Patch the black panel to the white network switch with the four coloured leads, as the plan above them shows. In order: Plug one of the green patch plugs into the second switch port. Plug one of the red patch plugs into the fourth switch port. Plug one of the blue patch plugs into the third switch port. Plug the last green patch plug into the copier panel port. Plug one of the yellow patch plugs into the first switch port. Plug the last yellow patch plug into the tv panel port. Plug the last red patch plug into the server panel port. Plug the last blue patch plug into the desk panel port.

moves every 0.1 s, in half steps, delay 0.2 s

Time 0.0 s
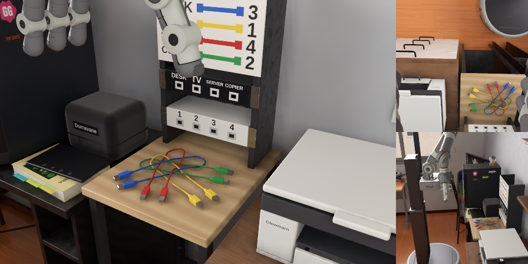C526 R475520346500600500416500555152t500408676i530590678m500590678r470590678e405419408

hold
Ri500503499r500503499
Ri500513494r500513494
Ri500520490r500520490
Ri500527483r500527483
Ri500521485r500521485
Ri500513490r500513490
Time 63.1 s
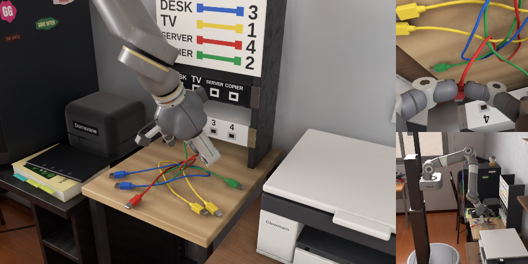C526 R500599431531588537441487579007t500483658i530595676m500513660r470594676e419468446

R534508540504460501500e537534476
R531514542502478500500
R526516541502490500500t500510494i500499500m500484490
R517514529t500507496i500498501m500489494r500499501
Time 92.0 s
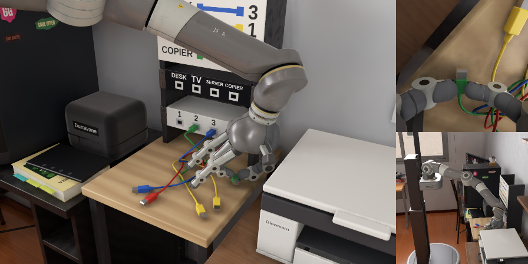C526 R518617434473595518404476482007t500482658i530598675m500513659r470599675e447512417

R487508469496506501500
R493512481498502502500
R496512489
R497508493
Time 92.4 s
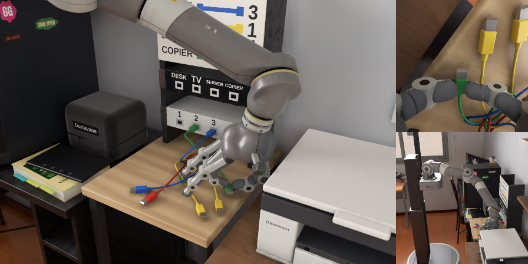C526 R515618425474595516403475492007t500482658i530594676m500513659r470597676e445508422

hold
R498504498
hold
hold
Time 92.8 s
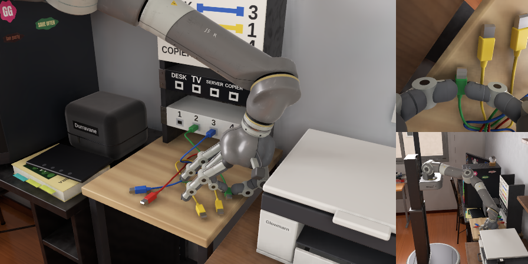C526 R514620424474595516403475492007t500483658i530594676m500513659r470597676e445509422

R499500494
R498498489
R498498489
R497500491500498500500t500506497m500490495
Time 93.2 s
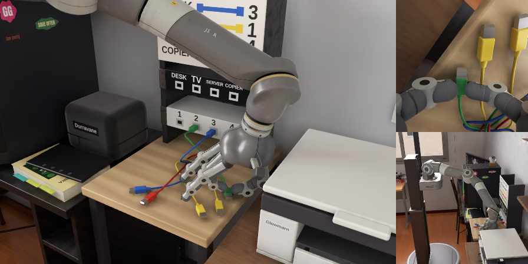C526 R514620423474595516404475492007t500483658i530594676m500513659r470597676e445509422

Rt500502499m500496498
Rt500499500m500501500
Rt500498500m500502500
Rt500496500m500504500
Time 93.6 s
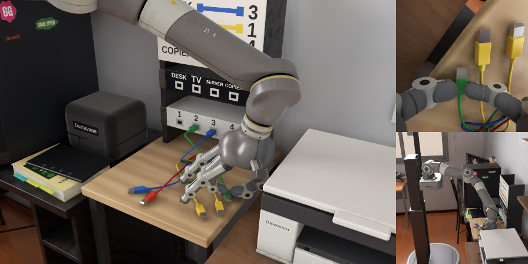C526 R514620422474595515404475491007t500482658i530594676m500513659r470597676e445508422

Rt500495500i500502499m500505500r500502499
Rt500494500i500516492m500507500r500514492
Ri500520489r500517490
Ri500516490r500516490
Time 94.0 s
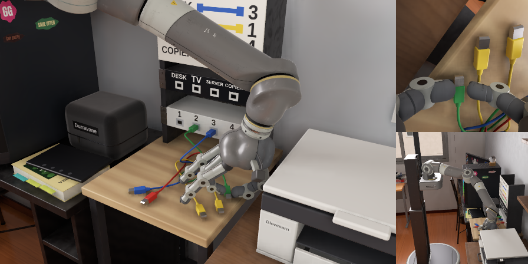C526 R514620421474595515404475491014t500479658i530595676m500517659r470597676e445508422

Rt500499500i500515489r500513490
Ri500510493r500509492
R498492500500500498500i500507495r500505496
R498480500503500496500i500504497r500503497
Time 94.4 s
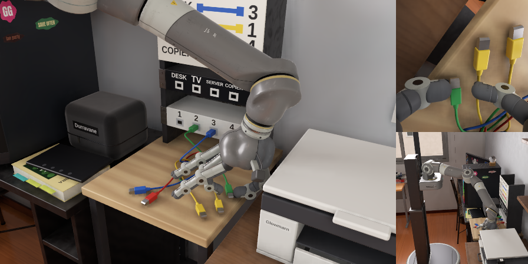C526 R514620421474595515404475491023t500475657i530616663m500522660r470618663e445508422

R496466497505508495500r500504497
R493458495505518493500r500505496
R491460492505534493500r500508493
R491464492505550495500r500505496e481450527
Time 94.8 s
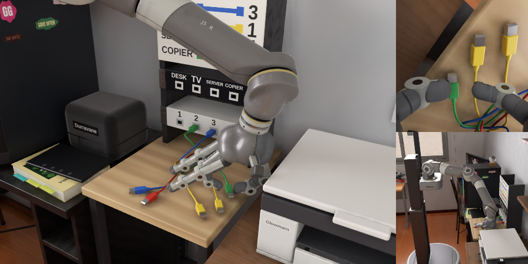C526 R514616421477596518403478493023t500475658i530625657m500522660r470618663e444503425

R490472490505562497500r500502498e479456527
R490476490505568495500
R490478488505570495500r500502498
R490478488505572495500
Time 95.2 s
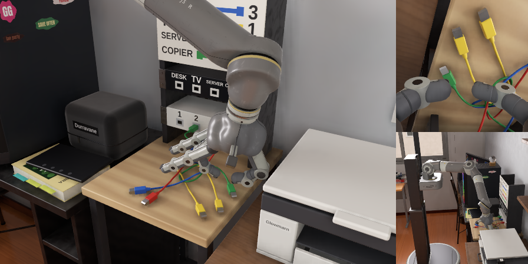C526 R512608420490596528406482527023t500475658i530625657m500522660r470623658e439492431

R491478490503572494500
R491478490501570494500e457462537
R491480490499570494500e455470539
R493484493499570494500e453474539
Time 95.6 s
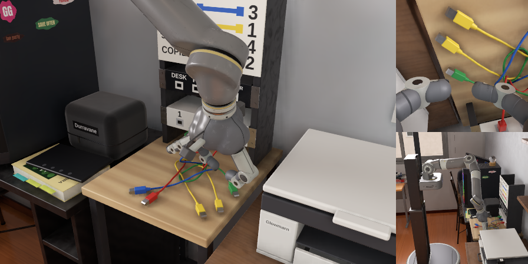C526 R510603417511594531434484573023t500475658i530625657m500522660r470622659e433481437

R495488495497566495500e455484537
R494494497496564497500
R496498499496564497500
R498500502496564497500
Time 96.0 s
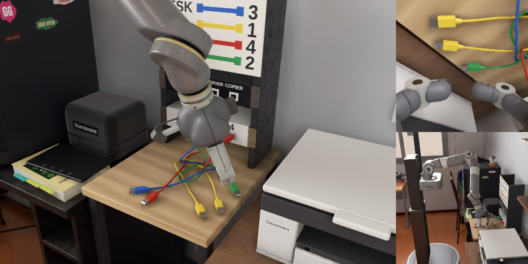C526 R509599415529594520480486597023t500475658i530625657m500522660r470622659e423475445

R498500502496562499500
R500498502496558499500
R501500506498552500500
R504502511498546500500
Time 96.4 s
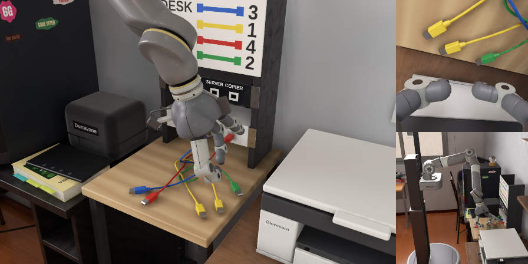C526 R509599414535594502528488595023t500475658i530625657m500522660r470622659e415474451

R508504514498544500500
R509508518498544500500
R514510527498544500500
R517512531500542500500
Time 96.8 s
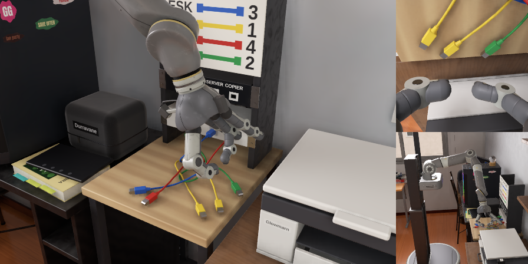C526 R509600416533593487561489578023t500475658i530625657m500522660r470622659e411478454

R519518534500540500500e498564510
R521526534500538500500e506566503
R516528527500528500500
R508524514500516500500
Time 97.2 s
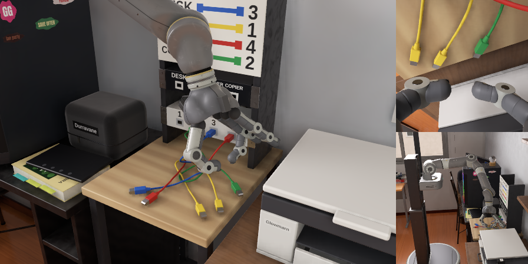C526 R513602422527593477583490555023t500475658i530625657m500522660r470622659e409490458

R501516504502506498500
R500506502
hold
hold
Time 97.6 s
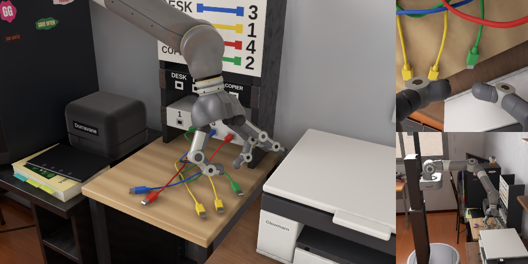C526 R515608426523593473590490543023t500475658i530625657m500522660r470622659e411498457

hold
R505508505508504501500
R509520510516508503500
R516534515520512503500
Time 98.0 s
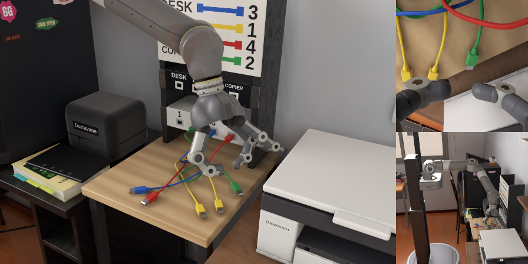C526 R515608426524594474590489543023t500475658i530625657m500522660r470622659e411498457

R519540519522514502500
R515540519514512500500
R511536516506508501500
R506526511
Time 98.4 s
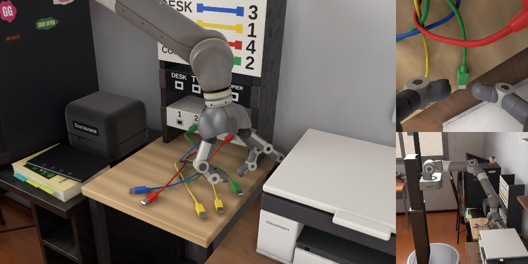C526 R518616430520597485594486532023t500475658i530625657m500522660r470622659e419498452

R503514505502500498500
R500506500
R500502500
hold
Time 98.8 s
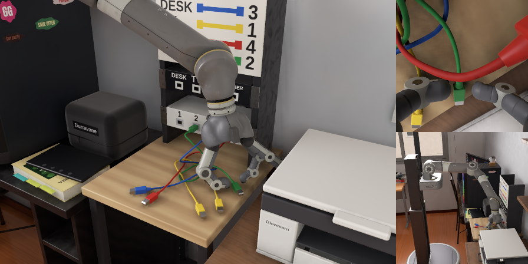C526 R519621432519597487594485530023t500475658i530625657m500522660r470622659e421503450

Rt500504500m500497500r500502498
Rt500505500m500496500
Rm500496500
Rt500504500m500496500
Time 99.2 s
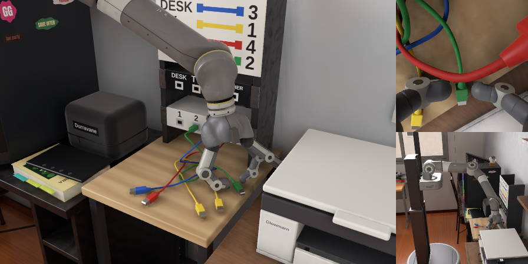C526 R519621432519597487594485530021t500477658i530625657m500520660r470622659e421503450

Rt500503500m500496500
Rt500503500m500496500
Rt500504500m500496500
Rt500500499m500499500
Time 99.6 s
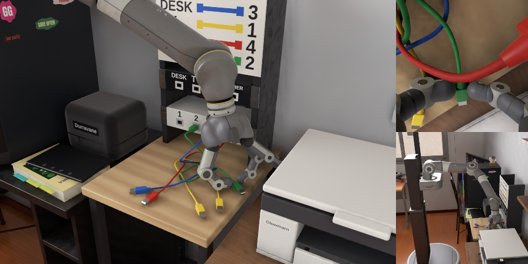C526 R519621432519597487594485530012t500481658i530625657m500516660r470622660e421503450

Rt500504497i500498502m500492496r500501499
Rt500509495i500494505m500485492r500498502
Rt500512494i500491508m500481489r500494505
Ri500492506r500492506
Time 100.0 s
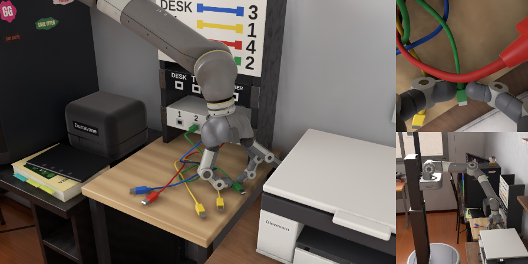C526 R520621432520597487594485530009t500482657i530624658m500514659r470621661e421503450

Ri500492506r500492506
Rt500512493i500492506m500482490r500494505
Ri500492505r500493504
Ri500493505r500496503
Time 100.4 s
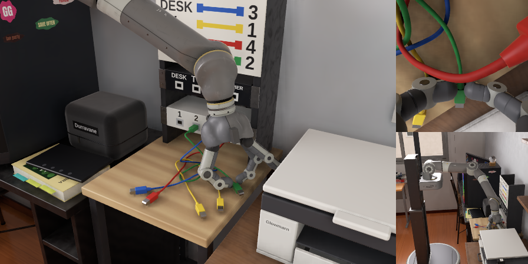C526 R520621432520597487594485530007t500482658i530613666m500513659r470612667e421503450

R498498498
R497494493t500513493i500496502
R494484487500498502500i500501499m500481489
R489476482498496502500i500502499
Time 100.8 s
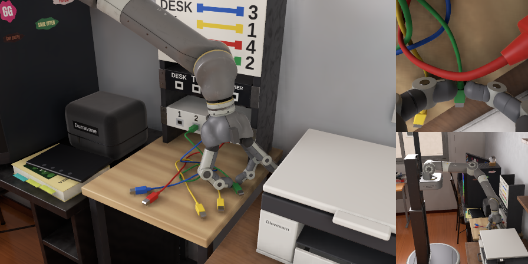C526 R519620432520597487594485530007t500482658i530606672m500513660r470607671e421502450

R486466475496492501500i500498501
R483460471494486501500i500497501
R481456468492476501500i500499500
R483454471492466501500i500498501
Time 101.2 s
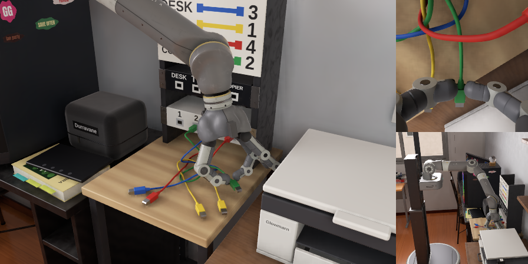C526 R517614427519597486593487535007t500483658i530604672m500513660r470608671e420497451

R483450479492454501500i500495503
R484450485492446501500
R485454493492442499500
R486458498494440499500
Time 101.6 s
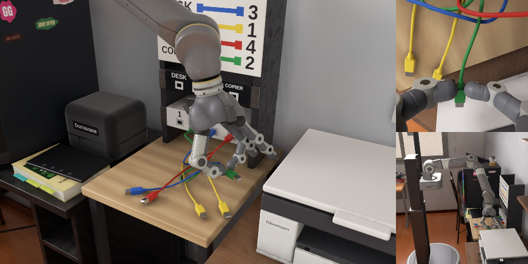C526 R513604422524596487578489561007t500483658i530600674m500513660r470608671e416487453

R488460502496438499500
R491462507496436499500e494452489
R492464511496436499500e496462489
R493466517498436500500
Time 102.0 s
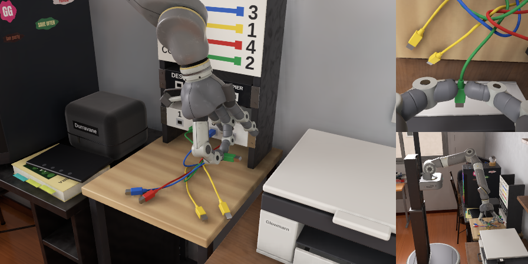C526 R510594422530595496542491590007t500483658i530598675m500513660r470608671e413474453

R495468519500436502500
R495470515500436502500
R495470517498436500500
R494470521498436500500e509480483
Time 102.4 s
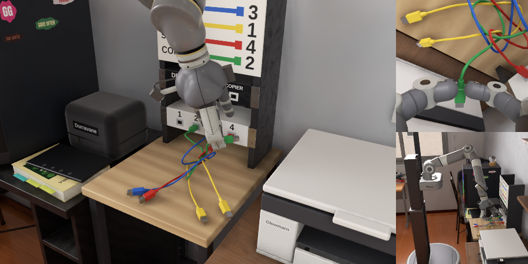C526 R509587426529595509494492600007t500483658i530598675m500513660r470608671e413465449

R496470524498436500500e508486487
R500474526496436499500
R503476533494438499500
R502478537494440497500
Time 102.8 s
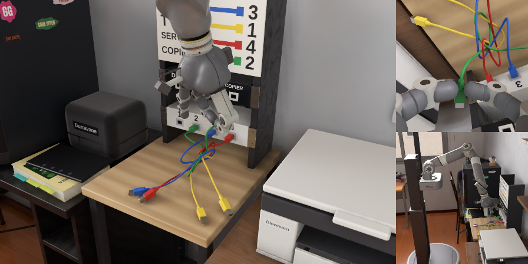C526 R508581431522595520447494585007t500483658i530598675m500513660r470608671e414460445

R504484537494448497500
R510490536496462497500
R514496535498478498500
R515500533500490500500
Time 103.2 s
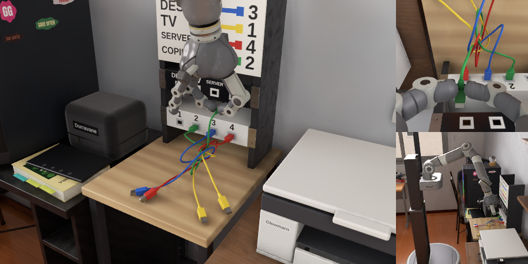C526 R508577439515596523417499555007t500483658i530598675m500513660r470608671e416459444

R510502524500496500500
R508502515
hold
R502498502
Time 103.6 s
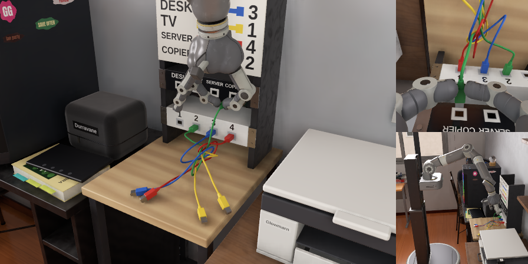C526 R511577445513596524412500548007t500483658i530598675m500513660r470608671e417462445

hold
hold
hold
hold
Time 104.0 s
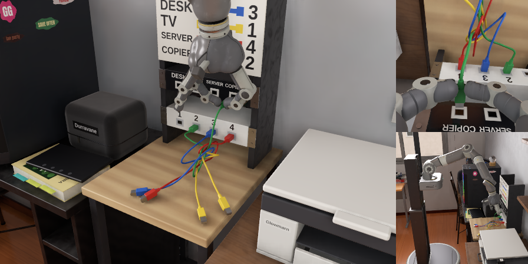C526 R511577446513596524413500549007t500483658i530598675m500513660r470608671e417462445

R501498506500500514500
R504496511500502524500
R509498510499502518500
R507500507
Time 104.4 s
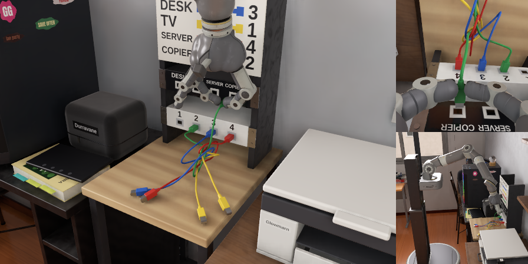C526 R511576447507597524413494549007t500483659i530598675m500513660r470608671e419463444

R502498511
R505498509
R507500507
R505500505
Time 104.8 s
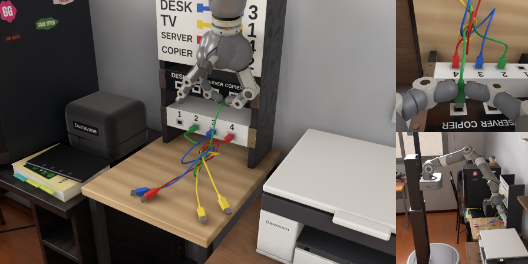C526 R512576449502597524414490549007t500483659i530598675m500513660r470608671e423465441

R503498507502498500500
R503498507502496498500
R503498505505494497500
R503498507507492495500
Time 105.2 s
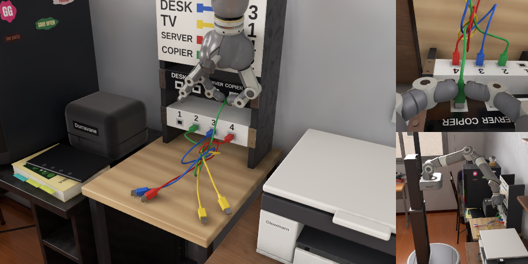C526 R514576451502597524413489548007t500483659i530598675m500513660r470608671e424466441

R505498509509490495500
R504498511511490496500
R504498513511490494500
R502498512511490494500
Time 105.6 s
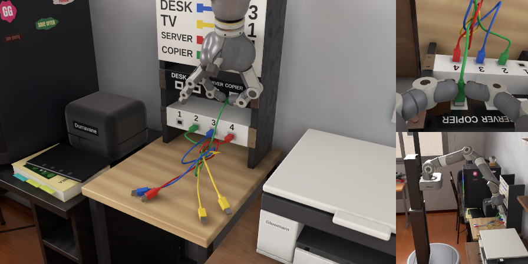C526 R514576451503596529410490543007t500483658i530598675m500513661r470608671e424465440

R504498515
R505500519
R503502519
R501502518
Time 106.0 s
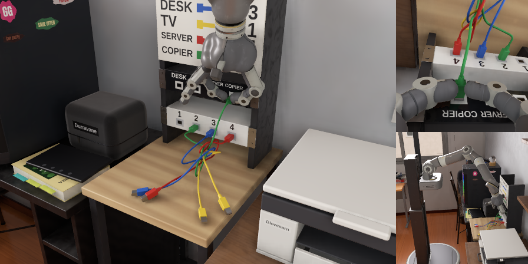C526 R515576452505593535408490538007t500483658i530598675m500513661r470608671e426464438

R503504519
R503504519
hold
hold
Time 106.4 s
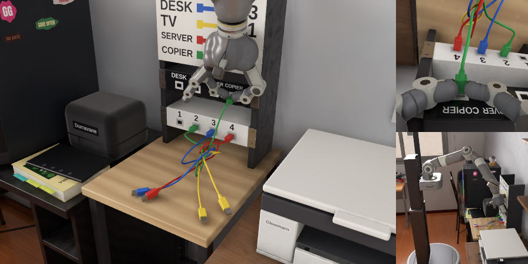C526 R516575454505594535408490538007t500483658i530598675m500513661r470608671e426465438

hold
hold
hold
hold
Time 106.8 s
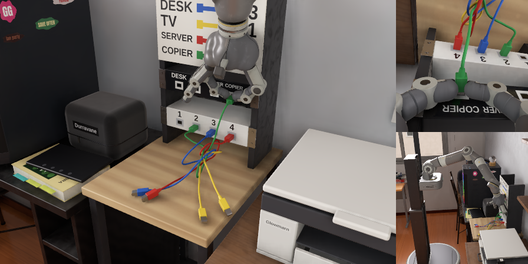C526 R517575455504593535408490537007t500483658i530598675m500513661r470608670e426465438

hold
hold
Ri500500499m500480487
hold
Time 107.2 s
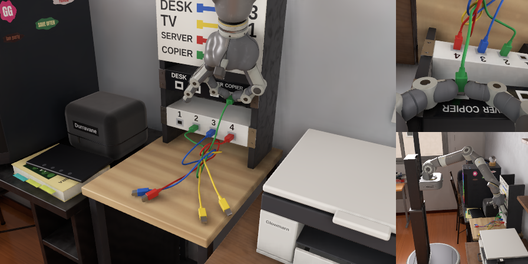C526 R517575455504593535408490537007t500483658i530598675m500513661r470608670e426465438

Ri500499500
Ri500497501
R497504508
R495504505
R493504503
